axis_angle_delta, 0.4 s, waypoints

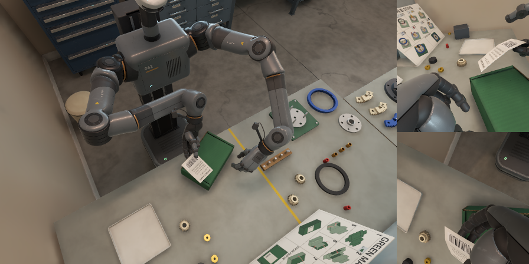R 519 -80 1065, 90 -29 -31, -36 -15 -92, 55, tips 17 11 124, 27 83 125, 6 83 125, -13 41 66. L 615 89 993, -41 -16 -90, -51 86 8, 17, tips 17 -23 123, 26 -69 125, 6 -44 75, -13 -40 67. Base. Camera 814 -245 1892, -40 25 -88, 51 86 2

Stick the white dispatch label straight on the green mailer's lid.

right position: -1.6 5.8 -0.6; rotation: -0.69 -0.03 0.73 12.8; gripper: 5.5; thumb: 0.0 0.0 0.0; index: 0.0 0.0 0.0; middle: 0.0 0.0 0.0; ring: 0.0 0.0 -0.1
left position: -0.1 0.1 0.0; rotation: 0.36 -0.91 0.18 0.1; gripper: 1.7; thumb: 0.0 0.0 0.0; index: 0.0 0.1 0.0; middle: 0.0 0.0 0.1; ring: 0.0 0.0 0.0
base: 0.0 0.0 0.0
